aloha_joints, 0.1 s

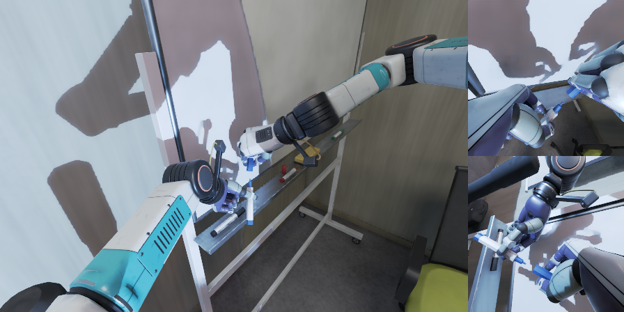R joints 87 57 -105 133 20 -61 41, 487 -140 1125, 50 -29 -82, 66 74 14, 0, tips 17 39 121, 16 59 121, 7 33 70, -8 29 64, -17 31 56. L joints 55 31 -71 100 75 -53 77, 448 -90 1059, -48 -71 -51, -83 19 52, 0, tips 16 -38 121, 16 -63 122, 7 -32 70, -8 -29 64, -17 -31 57. Torso joints 568. Camera 149 247 1419, 64 -62 -47, -72 -69 -7
[0.957, 0.538, -1.235, 1.748, 1.309, -0.920, 1.348, 0.00, 0.016, -0.038, 0.121, 0.016, -0.063, 0.122, 0.007, -0.032, 0.070, -0.008, -0.029, 0.064, -0.017, -0.031, 0.057, 1.522, 0.988, -1.827, 2.315, 0.353, -1.065, 0.709, 0.00, 0.017, 0.039, 0.121, 0.016, 0.059, 0.121, 0.007, 0.033, 0.070, -0.008, 0.029, 0.064, -0.017, 0.031, 0.056, 0.568]

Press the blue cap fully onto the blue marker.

[0.957, 0.538, -1.235, 1.748, 1.310, -0.920, 1.347, 0.00, 0.018, -0.051, 0.116, 0.018, -0.050, 0.118, 0.007, -0.032, 0.070, -0.008, -0.029, 0.062, -0.017, -0.031, 0.058, 1.515, 0.972, -1.833, 2.314, 0.349, -1.079, 0.702, 0.01, 0.019, 0.054, 0.114, 0.018, 0.046, 0.118, 0.007, 0.032, 0.071, -0.009, 0.029, 0.062, -0.016, 0.031, 0.057, 0.568]
